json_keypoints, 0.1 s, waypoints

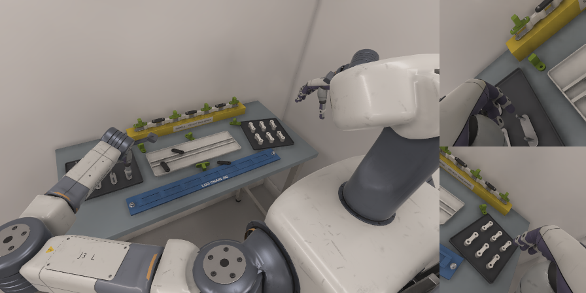R 453 -360 255, 0 0 -100, 100 0 0, 96, tips 15 -12 123, 21 106 124, 4 106 125, -13 107 122, -28 104 102. L 635 270 59, 0 0 -100, -100 3 0, 34, tips 15 -13 125, 16 -80 125, 6 -44 75, -10 -40 66, -21 -39 60. Base. Camera -21 321 712, 62 -41 -67, -49 -87 8
{"right": {"points": [452.8, -359.9, 375.5, 394.8, -359.9, 255.5, 510.8, -359.9, 255.4], "thumb": [15.0, -12.0, 123.1], "index": [21.1, 105.6, 124.2], "middle": [4.0, 106.3, 125.3], "ring": [-12.5, 106.7, 121.6], "little": [-28.1, 104.4, 102.2]}, "left": {"points": [634.9, 270.4, 178.9, 608.1, 270.8, 58.9, 661.7, 269.2, 58.9], "thumb": [15.0, -13.2, 124.6], "index": [15.5, -80.0, 125.3], "middle": [6.0, -43.6, 74.8], "ring": [-10.0, -40.0, 66.1], "little": [-20.8, -39.3, 59.6]}, "base": [0.0, 0.0, 0.000]}

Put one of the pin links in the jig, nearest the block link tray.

{"left": {"points": [640.3, 270.9, 170.9, 613.2, 271.3, 50.9, 667.6, 269.7, 51.0], "thumb": [15.1, -13.2, 124.6], "index": [15.6, -80.1, 125.2], "middle": [6.0, -43.7, 75.1], "ring": [-9.2, -40.0, 66.0], "little": [-21.2, -39.4, 59.6]}, "base": [0.0, 0.5, 0.000]}
